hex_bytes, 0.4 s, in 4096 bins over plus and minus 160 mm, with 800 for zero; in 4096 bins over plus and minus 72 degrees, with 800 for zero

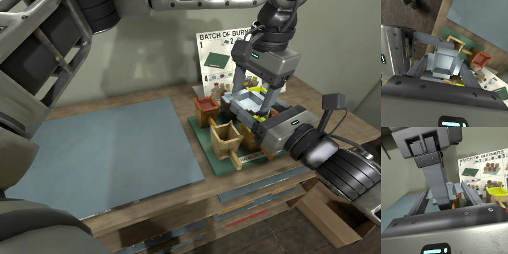R 137 242 323, -50 -1 87, 87 0 50, 78. L 135 236 326, -2 100 3, -51 -3 86, 77. Base. Head 26 45. Camera 1338, 0 71 71, 100 0 0

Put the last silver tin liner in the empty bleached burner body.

7FE8017FA800800800219800800800800800800557800800800800800
